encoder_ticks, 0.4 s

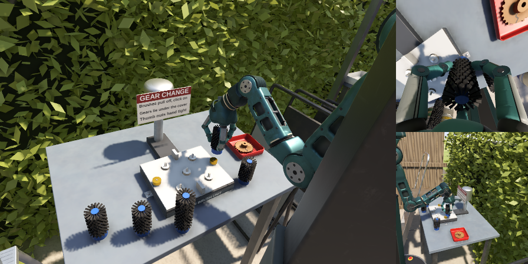R joints -52 7 116 19 -87 155, 286 317 123, 0 0 -100, -15 -99 0, 42, tips 0 -29 152, 25 14 152, -26 15 152. Torso joints 761. Base. Camera -390 206 624, 79 22 -57, 33 -94 10
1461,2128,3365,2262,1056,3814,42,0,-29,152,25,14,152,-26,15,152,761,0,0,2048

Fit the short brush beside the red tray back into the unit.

1342,2209,3240,2224,1117,3857,27,0,4,134,-14,-7,125,14,-8,124,761,0,0,2048
